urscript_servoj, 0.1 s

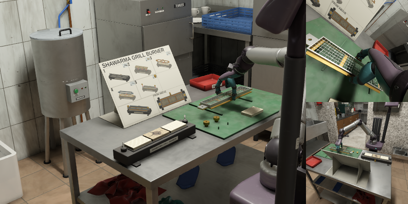R joints 67 46 53 70 -17 46 -31, 602 -307 69, 0 1 -100, 100 8 0, 68, tips 15 5 125, 24 88 125, 6 88 125, -10 43 56, -22 42 51. Torso joints 479. Base. Camera -659 1035 751, 75 -55 -36, -60 -80 -5
servoj([1.1628, 0.7977, 0.9182, 1.2283, -0.2923, 0.8113, -0.5348])
rq_move(75)
set_thumb([0.015, 0.005, 0.125])
set_index([0.024, 0.088, 0.125])
set_middle([0.006, 0.088, 0.125])
set_ring([-0.010, 0.043, 0.056])
set_little([-0.022, 0.042, 0.051])
set_torso([0.479])
set_base([0.000, 0.000, 0.0000])

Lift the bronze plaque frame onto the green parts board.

servoj([1.1628, 0.8302, 0.8991, 1.2662, -0.3040, 0.7443, -0.5473])
rq_move(115)
set_thumb([0.018, 0.047, 0.116])
set_index([0.022, 0.066, 0.123])
set_middle([0.006, 0.066, 0.121])
set_ring([-0.011, 0.043, 0.055])
set_little([-0.021, 0.042, 0.050])
